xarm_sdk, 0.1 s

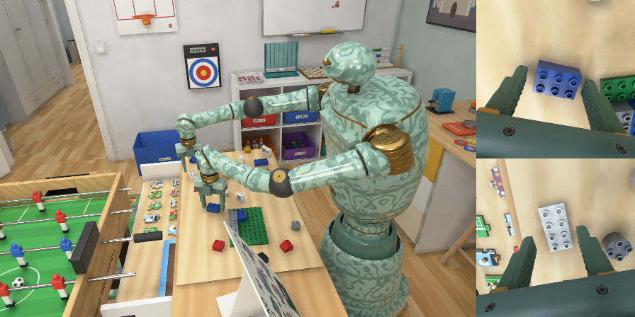R 703 -264 49, 0 0 -100, -99 -17 0, 48. L 621 -3 30, 0 0 -100, -92 39 0, 64. Base. Camera 603 981 780, -7 -87 -49, -99 11 -4
right.set_servo_cartesian([703.1, -263.6, 48.8, -179.7, 0.2, -80.3])
right.set_gripper_position(368)
left.set_servo_cartesian([621.4, -2.7, 29.7, 179.8, -0.1, -113.1])
left.set_gripper_position(491)
base.move(0.0, 0.0, 0.0)

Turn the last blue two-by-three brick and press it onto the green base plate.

right.set_servo_cartesian([703.0, -263.6, 48.8, -179.7, 0.2, -80.3])
left.set_servo_cartesian([620.8, -2.8, 29.7, 179.8, -0.1, -113.2])
